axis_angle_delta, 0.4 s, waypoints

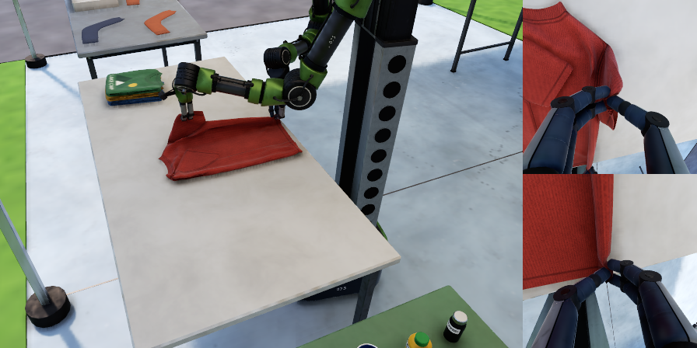R 236 -75 45, 6 -32 -95, 18 -93 32, 0, tips 0 -7 145, 12 5 147, -12 3 147. L 578 -32 114, 4 -24 -97, 19 -95 24, 0, tips 0 4 140, 12 -8 144, -12 -8 144. Base. Camera 583 1340 912, -16 -77 -62, -98 20 0

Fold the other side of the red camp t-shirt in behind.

right position: -0.3 1.8 0.0; rotation: -0.98 -0.19 0.01 9.9; thumb: 0.0 3.0 -2.0; index: 0.0 -2.6 -1.5; middle: 0.0 -2.4 -1.4
left position: -0.5 5.4 -0.7; rotation: -0.98 -0.22 0.00 8.3; thumb: 0.0 -1.9 -1.1; index: 0.0 1.7 -0.8; middle: 0.0 1.7 -0.8
base: 0.0 0.0 0.0
